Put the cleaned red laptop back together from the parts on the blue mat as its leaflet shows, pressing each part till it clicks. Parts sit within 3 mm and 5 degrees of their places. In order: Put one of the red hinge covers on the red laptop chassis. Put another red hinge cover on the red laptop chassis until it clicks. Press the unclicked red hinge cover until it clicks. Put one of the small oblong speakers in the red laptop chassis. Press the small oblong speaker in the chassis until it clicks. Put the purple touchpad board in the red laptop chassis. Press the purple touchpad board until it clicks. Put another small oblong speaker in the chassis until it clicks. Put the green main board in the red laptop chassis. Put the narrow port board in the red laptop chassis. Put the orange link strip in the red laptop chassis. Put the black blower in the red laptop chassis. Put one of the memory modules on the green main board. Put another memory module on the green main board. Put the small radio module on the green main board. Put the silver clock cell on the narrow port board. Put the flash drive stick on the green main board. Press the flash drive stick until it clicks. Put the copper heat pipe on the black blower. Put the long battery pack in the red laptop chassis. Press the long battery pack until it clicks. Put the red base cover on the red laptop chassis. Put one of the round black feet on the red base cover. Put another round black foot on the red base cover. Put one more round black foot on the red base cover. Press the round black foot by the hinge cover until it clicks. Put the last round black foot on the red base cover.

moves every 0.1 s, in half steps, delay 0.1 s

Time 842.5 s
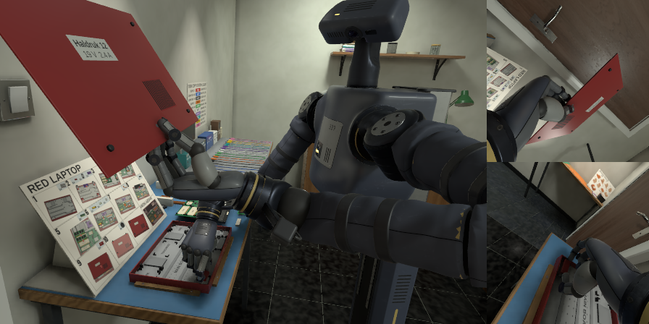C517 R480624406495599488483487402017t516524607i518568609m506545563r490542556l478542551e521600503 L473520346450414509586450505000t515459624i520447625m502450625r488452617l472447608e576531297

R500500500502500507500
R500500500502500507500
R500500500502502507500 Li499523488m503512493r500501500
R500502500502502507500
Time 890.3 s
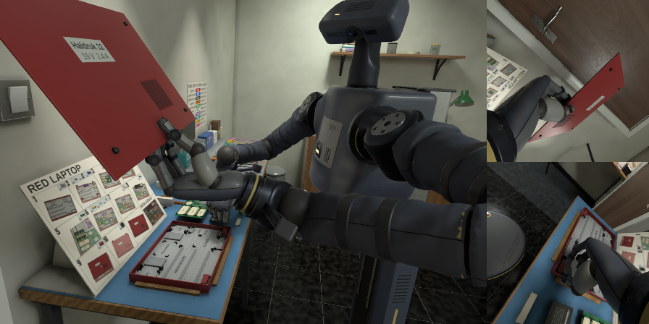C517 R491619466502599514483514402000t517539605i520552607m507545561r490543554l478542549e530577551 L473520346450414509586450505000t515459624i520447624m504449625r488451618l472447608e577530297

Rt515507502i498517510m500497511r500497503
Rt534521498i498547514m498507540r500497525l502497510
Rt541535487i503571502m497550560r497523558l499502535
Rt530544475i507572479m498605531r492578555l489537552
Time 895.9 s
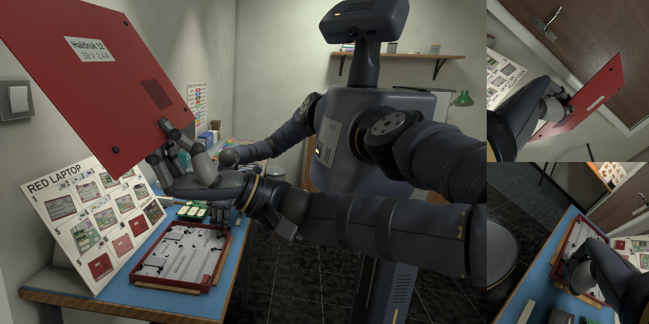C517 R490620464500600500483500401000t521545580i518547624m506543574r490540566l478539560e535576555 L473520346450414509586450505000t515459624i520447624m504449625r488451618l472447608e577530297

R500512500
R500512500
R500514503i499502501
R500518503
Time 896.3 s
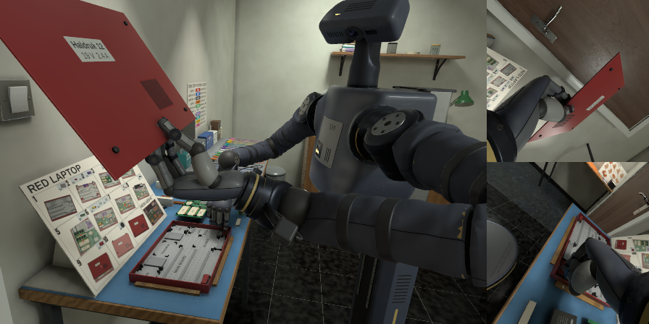C517 R490622464500600500483500401000t521544580i518545624m506543574r490540566l478539560e535576554 L473520346450414509586450505000t515459624i520447624m504449625r488451618l472447608e577530297

R500524503
hold
R502522507501500498500i499507503
Ri498508503
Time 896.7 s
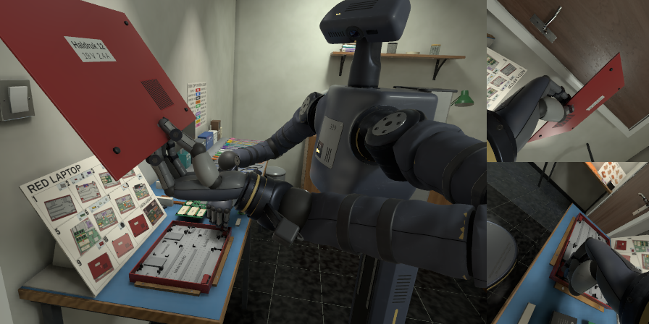C517 R490622463499600499483499401000t521544580i518543623m506543574r490540566l478539560e535576554 L473520346450414509586450505000t515459624i520447624m504449625r488451618l472447608e577530297

Ri498509503 Lt501461475i499521489m501513492r501502499
R502518507
R502508507i498510503
R502494507i498508503 Li498518491m502512494
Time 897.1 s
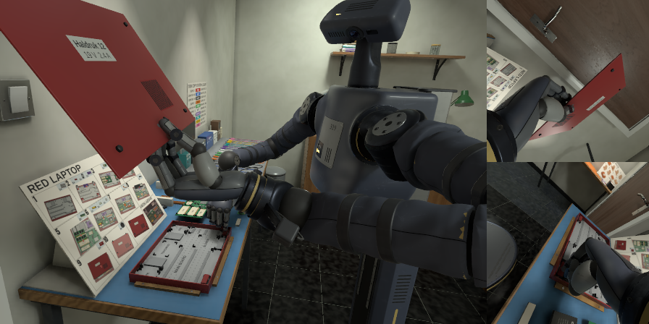C517 R490622464499600499483499401000t521544580i518544623m506543574r490540566l478539560e535576554 L473520346450414509586450505000t515459624i522447625m503449625r488451618l472447608e577531297

R502478504
R500466500i499503501
R500470500i500498499 Lt501461476i499522489
R500480500i501496499
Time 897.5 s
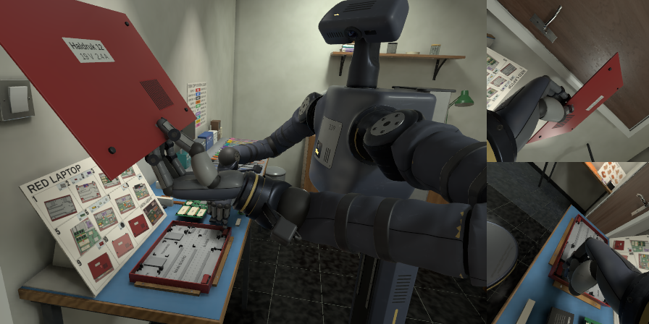C517 R490617464500600500483500401000t521545580i516552626m506543574r490540566l478539560e534574555 L473520346450414509586450505000t514458623i519446625m503449625r488451618l472447608e577530297

R500490500
Li498520490
hold
hold
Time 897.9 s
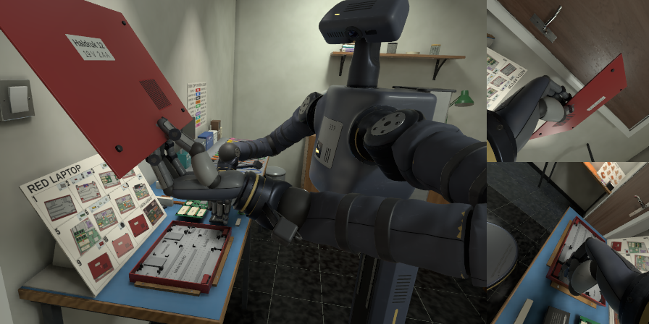C517 R490615464500600500483500401000t521545580i517548625m506543574r490540566l478539560e534574555 L473520346450414509586450505000t514459623i521447625m503449625r488451618l472447608e577530297

R496492482
R493486460
R487486435
R482490415
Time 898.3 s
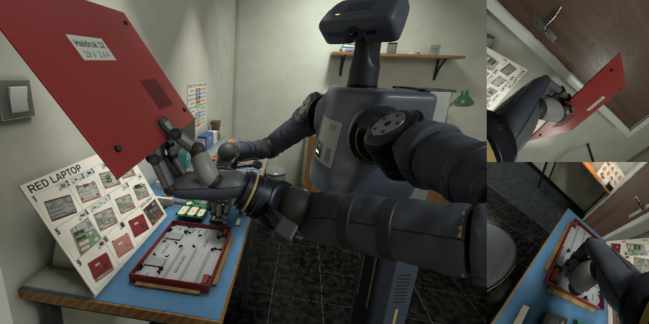C517 R489613458500600500483500401000t521545580i517548625m506543574r490540566l478539560e528579548 L473520346450414509586450505000t514459623i521447625m503449625r488451618l472447608e577530297

R481494403
R481498397
R481500397
R481502397
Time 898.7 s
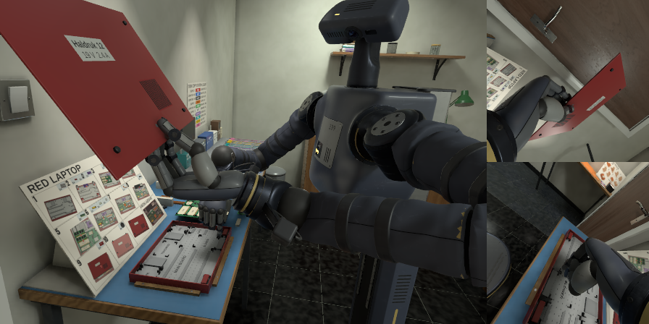C517 R486613439500600500483500401000t521545580i517548625m506543574r490540566l478539560e519586533 L473520346450414509586450505000t514459623i521447625m503449625r488451618l472447608e577530297

R481504400
R481508403
R485512418
R487514437
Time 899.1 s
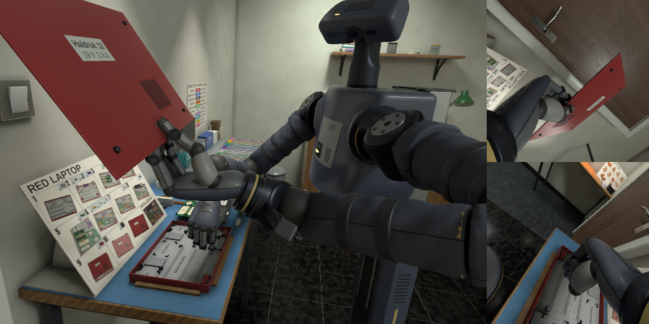C517 R482614414500600500484500401000t521545580i517548625m506543574r490540566l478539560e509590508 L473520346450414509586450505000t514459623i521447625m503449625r488451618l472447608e577530297

R492516461 Lm503513492
R497516478
R499510492
Lm504512494
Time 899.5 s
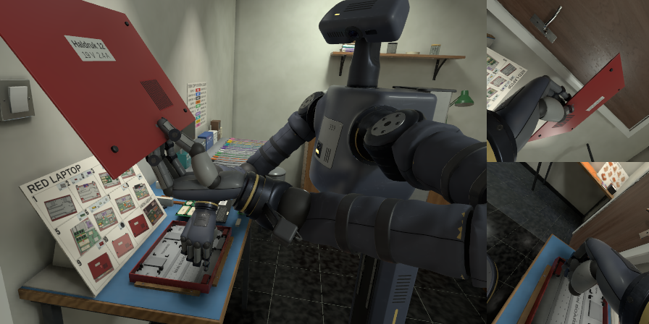C517 R481617406500600500483500401000t521545580i517548625m506543574r490540566l478539560e508591502 L473520346450414509586450505000t514459623i521447625m501449625r488451618l472447608e577530297

R500500500
hold
hold
R498504499
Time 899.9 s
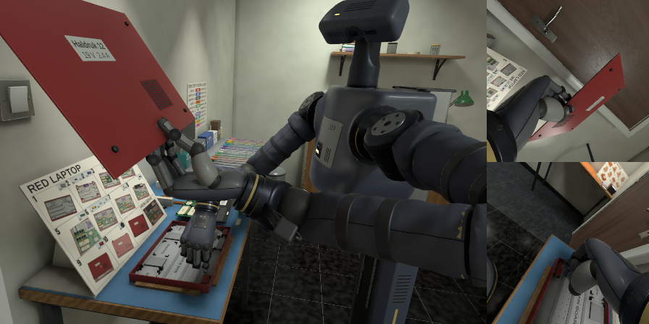C517 R481618406500600500483500401000t521545580i517548625m506543574r490540566l478539560e508591502 L473520346450414509586450505000t514459623i521447625m501449625r488451618l472447608e577530297

R497510500
R497516500
R499518502 Lm504513492r500501499
R502516501
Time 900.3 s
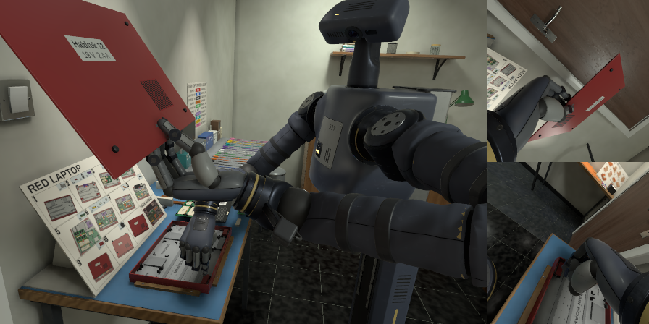C517 R480620406500600500483500401000t521545580i517548625m506543574r490540566l478539560e509591502 L473520346450414509586450505000t514459623i521447625m502449625r488451618l472447608e577530297

R502512501
R500510500
R502514501
R502520501
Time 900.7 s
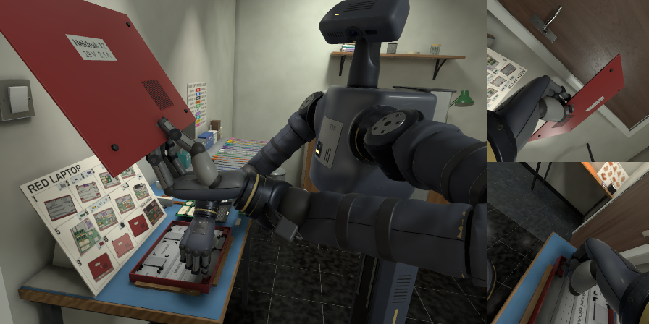C517 R480622406500600499483499401000t521545580i518547624m506543574r490540566l478539560e509592503 L473520346450414509586450505000t514459623i521447625m501449625r488451617l472447608e577530297

R500524503i499502501 Lr500500501
R502524504
hold
Lr500502499
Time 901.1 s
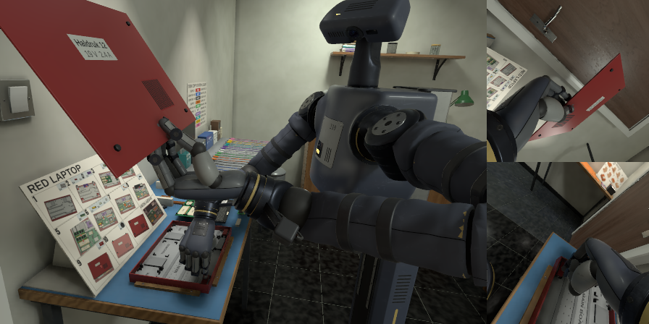C517 R480622405499600498483498401000t521544580i518544623m506543574r490540566l478539560e510592502 L473520346450414509586450505000t514459623i521447625m501449625r488450619l472447608e577530297

hold
R502520507
R502508507
R502494504i499505502
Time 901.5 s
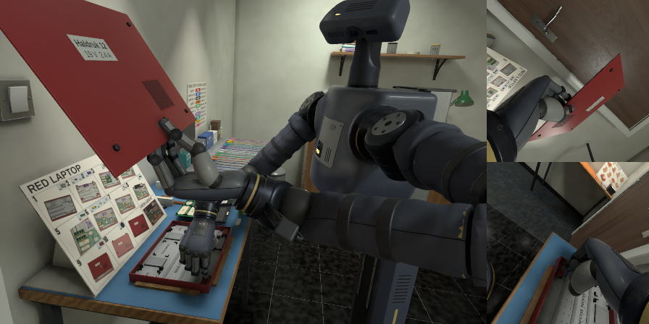C517 R480622405499600498483498401000t521544580i518545623m506543574r490540566l478539560e510592502 L473520346450414509586450505000t514459623i521447625m501449625r488451618l472447608e577530297

R500486503i499505502
R502480501i499503501
Ri500499500
hold
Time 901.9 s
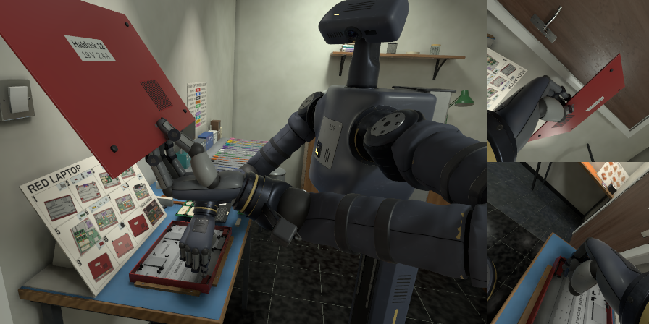C517 R480620406500600500483500401000t521545580i517550625m506543574r490540566l478539560e509591502 L473520346450414509586450505000t514459623i521447625m501449625r488451618l472447608e577531297

hold
Lt500461476i498521490m504514492
R500498500
Rt500500507i499508502
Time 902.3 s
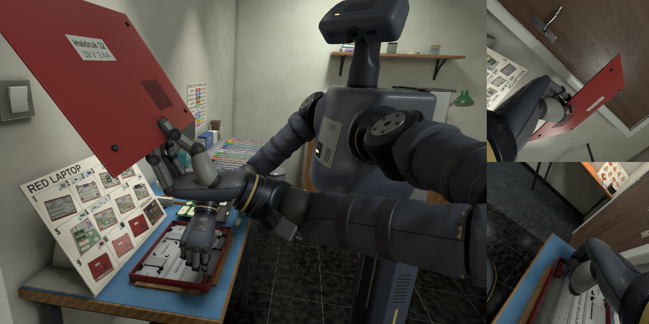C517 R480619406500600500483500401000t521545580i517548625m506543574r490540566l478539560e509591502 L473520346450414509586450505000t514459623i521447625m502449625r488451618l472447608e577530297

Rt498492528i498522504 Li498519490
Rt496469542i498542502
Rt494446534i499548497
Rt496452515l501500500 Li499521489
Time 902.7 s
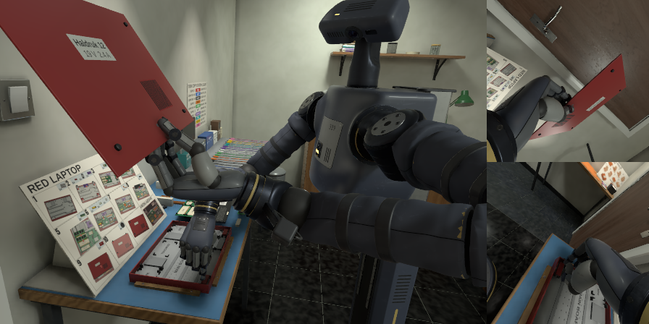C517 R481619406500600500483500401019t518528617i515580629m506543574r490540566l478539560e509591502 L473520346450414509586450505000t514459623i520447625m503449625r488451618l472447608e577530297

Rt499475501
Rt500491498
Li498519490
R500500503t499505500i500496501
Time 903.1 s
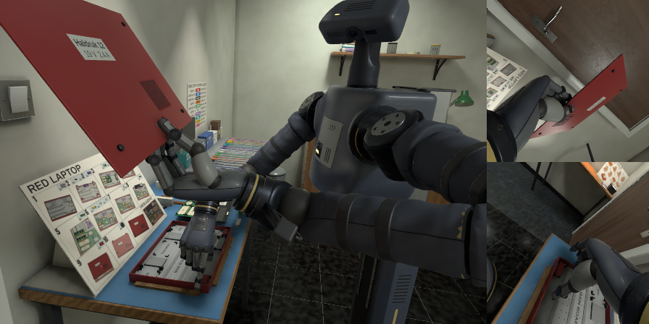C517 R481619406500600500483500401069t515490624i515605624m506543574r490540566l479539560e509591502 L473520346450414509586450505000t514459624i522447625m503449625r487450618l472447608e577530297

R498492519500510500500t500512501i500489501
R495482536500522500500t500513500i500487501
R492482560500536500500t500511496i500487495
R491486581500546500500t500511489i500488487
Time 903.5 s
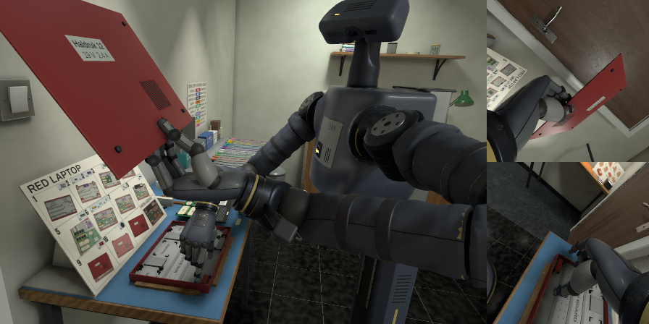C517 R479617412500600500472500404051t515502624i515592625m506543574r490540566l479539560e511592509 L473520346450414509586450505000t514459623i521447624m503449625r487450618l472447608e577530297

R490488593500554500500t501512483i501488483
R487490596500558500500t500509487i501490488
R487494596501558498500t500505496i500500499
R489496597503558500500t500507499i501494499m500500498r500501499l500501498
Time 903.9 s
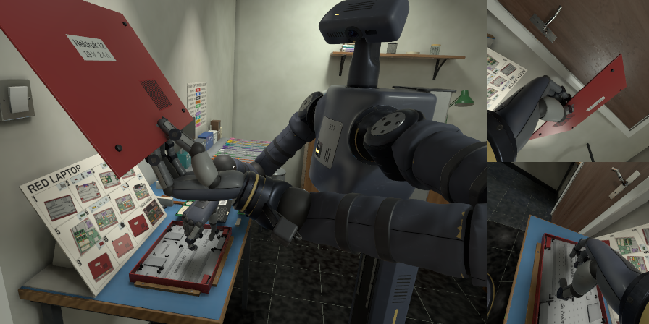C517 R476614432500600499435499424029t516516608i516576608m506543574r490540566l479539560e521594522 L473520346450414509586450505000t514459623i521447624m503449625r487450618l472447608e577530297

R488496599503558500500t500501498i500498498m501500500r500501500l500500499
R488496599500558500500t500500497i500498497
R488498599500558500500t500500498i500499499m500500501r500500501
R486498597503558500500t500504499i501495499
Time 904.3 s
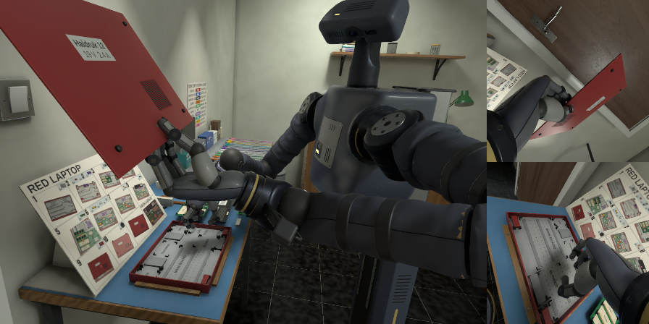C517 R473613453500600499409499459026t516518607i516575607m507543574r490541566l478539559e530594532 L473520346450414509586450505000t514459623i521447624m503449625r487450618l472447608e577530297

R486500597503558500500t501513497i502486495m500500497r500500498l501501498
R486500597503558500500t500502500i500498500m500501500r500499500l501500500
R488500599501560498500t500498501i499504502m500500501r500500501l500500501
R488502599500560500500r500500501
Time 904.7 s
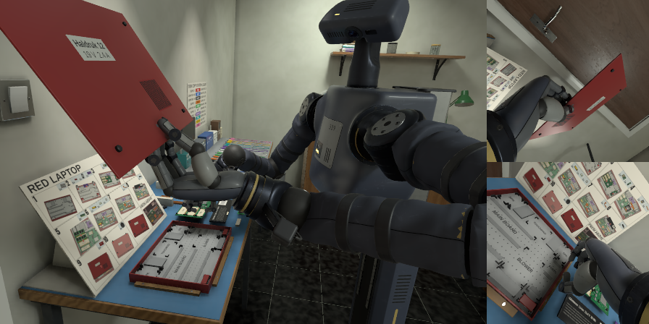C517 R469613475500600500400500502015t516525605i517567606m506544573r490540565l479539559e537593538 L473520346450414509586450505000t514459623i521447624m503449625r487450618l472447608e577530297

R488504599502558501500
R488504599503558500500
R486504597501558498500
R486504597501558498500
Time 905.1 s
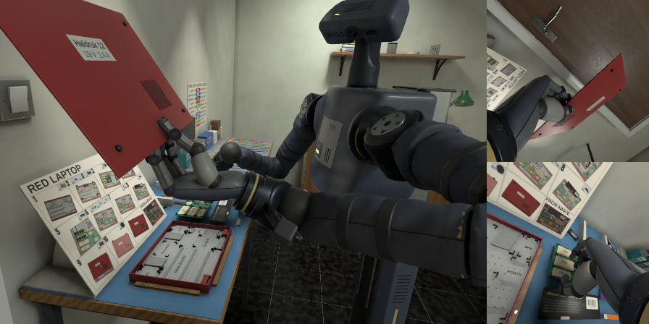C517 R466613494499600500409499540021t516521606i517572608m506543574r490540566l478539560e541593539 L473520346450414509586450505000t514459623i521447624m503449625r487450618l472447608e577530297

R488504599501560498500e498498503
R488506599501560498500
R486506597501558498500
R487508596500558500500
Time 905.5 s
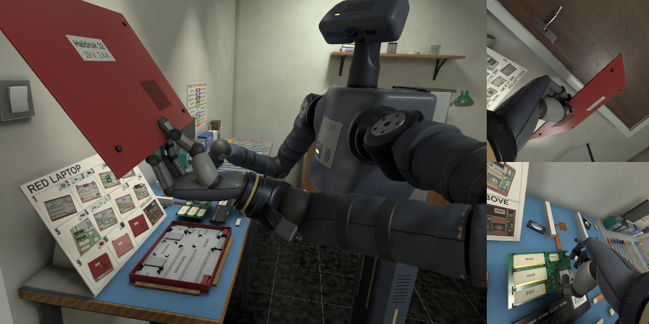C517 R462614518500600500440500580021t516521607i517572608m506543574r490540566l478539560e540593540 L473520346450414509586450505000t514459623i521447624m503449625r487450618l472447608e577531297

R487508596502558501500
R487510596503558500500
R488510599501558498500e470490497
R488512599500558500500e466486499
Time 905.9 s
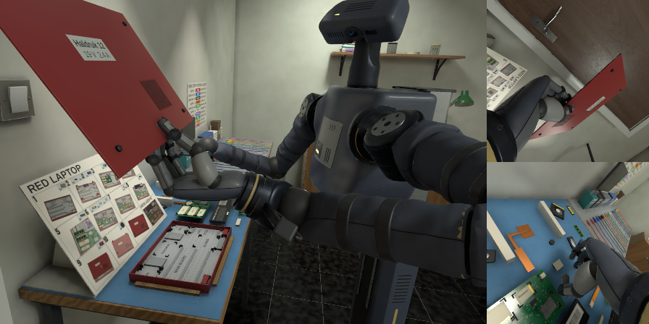C517 R459616537500600500475500597021t516521607i517572608m506543574r490540566l478539560e537593538 L473520346450414509586450505000t514459623i521447624m503449625r487450618l472447608e577530297

R487516596500556500500e461486495
R488520589502554501500e458486493
R489524574502546501500
R492528557500534500500
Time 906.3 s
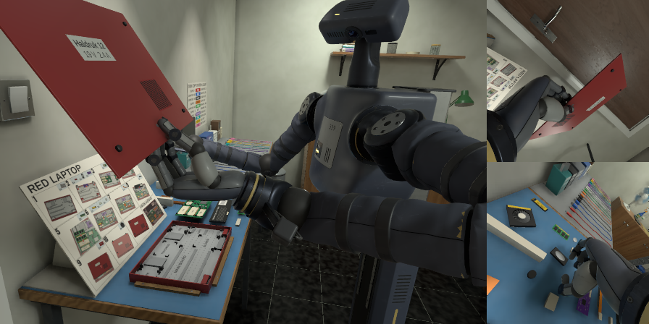C517 R455620560500600500522500597021t516521607i517572608m506543574r490540566l478539560e527589536 L473520346450414509586450505000t514459623i521447624m503449625r487450618l472447608e577530297

R496528532500520500500 Lt501461476i498520490m502515491r501503498
R499524512
R500514503
Li497518491m500514492
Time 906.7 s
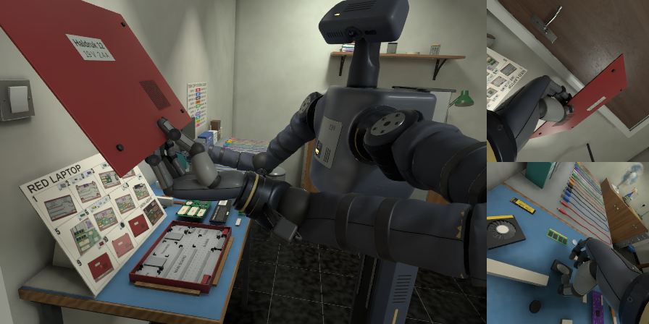C517 R454625566500600500535500594021t516521607i517572608m506543574r490540566l478539560e524588535 L473520346450414509586450505000t515459624i522447624m505449625r488450618l472447608e577530297

hold
hold
hold
R504510498500502500500
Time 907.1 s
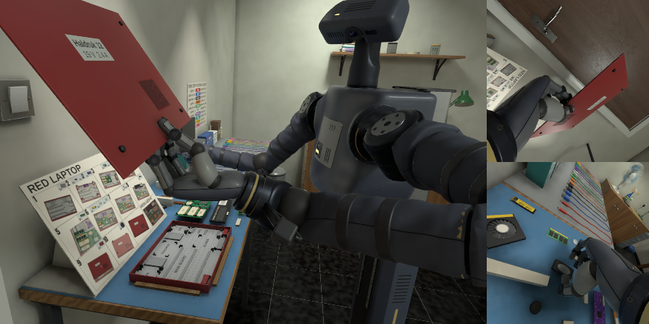C517 R454625566500600500534500594021t516521607i517572608m506543575r490540566l478539560e525589535 L473520346450414509586450505000t515459624i523447624m506449625r488450618l472447608e577530297

R508520496502504501500
R507524498
R503518500500502500500
R500510500
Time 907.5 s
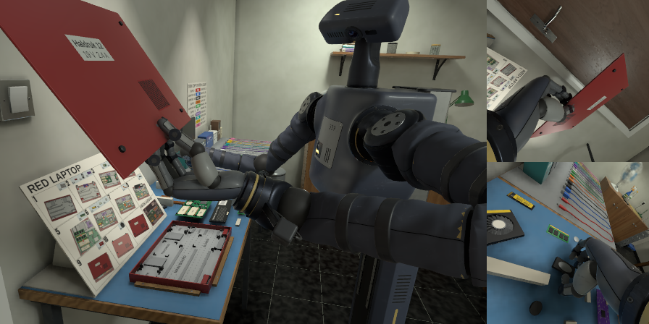C517 R455629566500600501536500593021t516521607i517572608m506543574r490540566l478539560e526590534 L473520346450414509586450505000t515459624i523447624m506449625r488450618l472447608e577531297

hold
hold
Lt501461476
Rt501504500i501496500
Rt501505500i501495500
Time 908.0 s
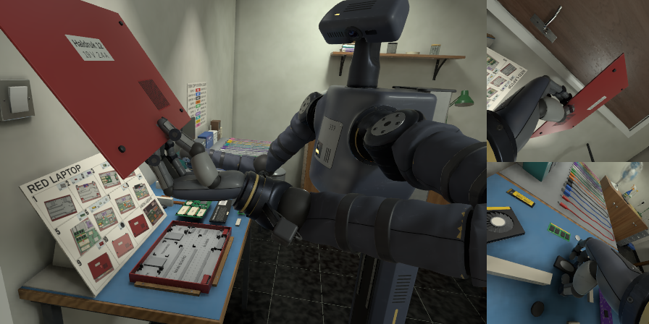C517 R455630566500600500537500593020t516522607i517571608m506543574r490540566l478539560e526590534 L473520346450414509586450505000t516459624i523447624m506449625r488451618l472447608e577531297

Ri501495500
Rt500503500i500495500
Ri500495500
Rt500502500i500495500
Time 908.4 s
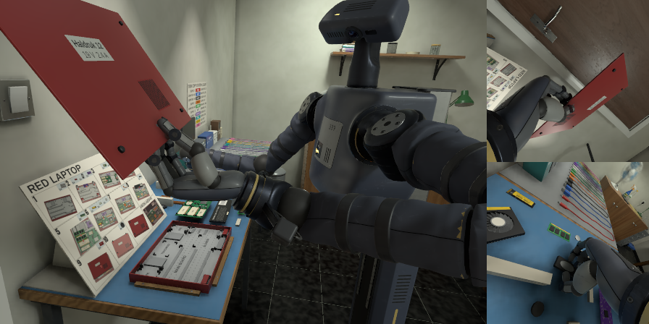C517 R455630566500600500537500593012t517527607i517565608m506543574r490540566l478539560e526590534 L473520346450414509586450505000t516459624i523447624m506449625r488451618l472447608e577531297

Rt500503500i500497500
Rt500500499i500498499m500500499
Rt500502498i501496497m500500498r500500498l501500498
Rm500500497r500500497
Rt501505498i501494498m500500497r500500497l501500497
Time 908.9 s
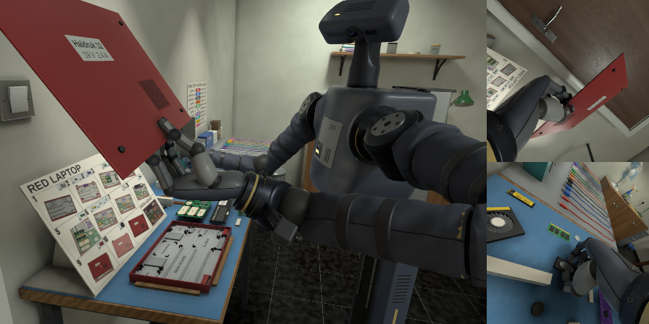C517 R455630566500600500537500593011t517527606i518564608m506543573r490540564l479539558e526590534 L473520346450414509586450505000t516459624i523447624m506449625r488451618l472447608e577531297

Rm500500497r500500497
Rt500505498i501493497m500500497r500500497l500500497
Rt500506498i501492497m500500497r500500497
hold
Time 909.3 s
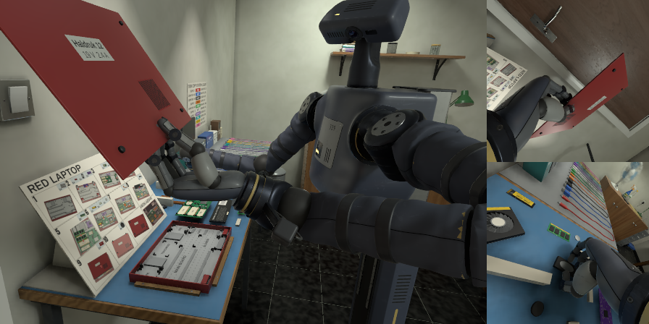C517 R455630566500600501537500593011t517528607i517564608m506543569r490540561l479539555e526590534 L473520346450414509586450505000t516459624i523447624m506449625r488451618l472447608e577530297

R502500501m500500497r500500497l501501498
R502490501
R501476498500498500500m500500497l500501498
R498460489500488500500m500500497r500501498
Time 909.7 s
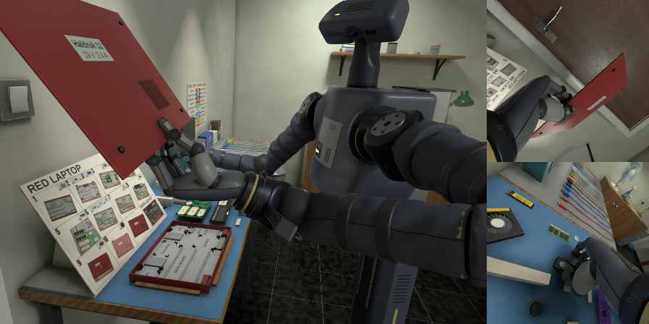C517 R455627566500600500536500593011t517528607i517564609m506544565r490540558l479540553e526590534 L473520346450414509586450505000t516459624i523447624m506449625r488451618l472447608e577531297

R498452476497474500500 Lt502461476r501504498
R499454459496460499500t500506497m500501498l500501499
R498462450497448500500r499501499e533498523
R497472445494444501500e535498524
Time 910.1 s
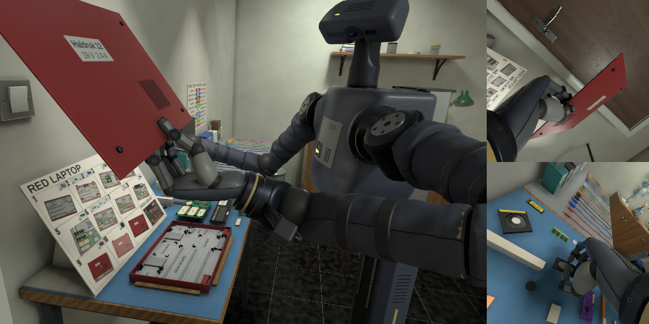C517 R454619559500600499513501599011t517528607i517564609m506544563r490541557l478541552e529590537 L473520346450414509586450505000t516459624i523447624m506449625r489451618l472447608e577531297

R497478445493442500500
R497482445494442498500m500501500r500502499l500501499
R495484444496442499500
R495488444494442498500
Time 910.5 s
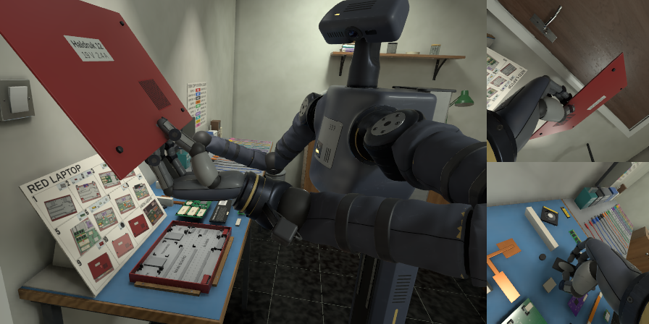C517 R454614545502600495464505593012t517528607i517564609m506545562r490543556l478542551e537589543 L473520346450414509586450505000t516459624i523447624m506449625r489451618l472447608e577531297

R495490444494442498500
R495490444494442498500
R495492444495442496500
R495494444495444496500e507486518
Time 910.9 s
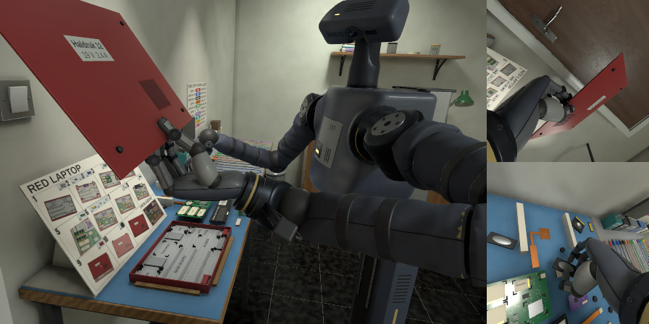C517 R454612532508600494427510568012t517528607i517564609m506545562r490543556l478542550e540588546 L473520346450414509586450505000t516459624i523447624m506449625r489451618l472447608e577531297

R495494444495444496500
R495496444495442496500
R495496444497442498500
R497498442498442496500
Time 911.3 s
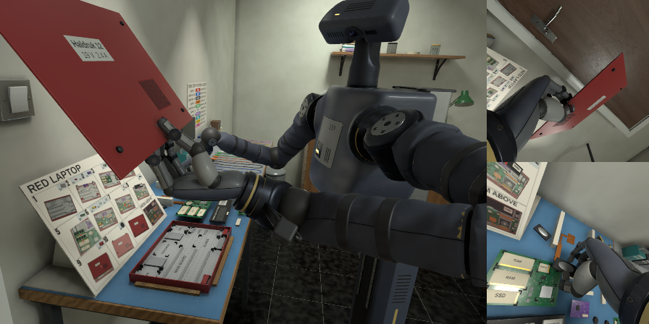C517 R453611519513599497406513530012t517528607i517564609m506545562r490543556l478542550e539585548 L473520346450414509586450505000t516459624i523447624m506449625r489451618l472447608e577530297

R495498444499444494500
R495500444499444494500
R497502442498442496500
R497502442498442496500 Lm499515491
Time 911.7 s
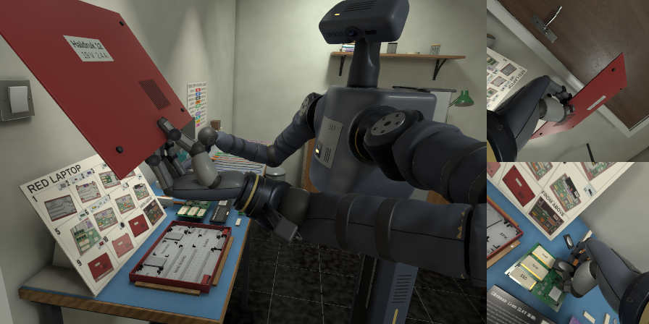C517 R453611507517598504402518487012t517528607i517564609m506545562r490543556l478542550e534583548 L473520346450414509586450505000t516459624i523447624m506449625r489451618l472447608e577530297

R497502442499444494500
R497504442501444496500
R497506442501442496500
R497506442501442496500 Li497519491m501513492
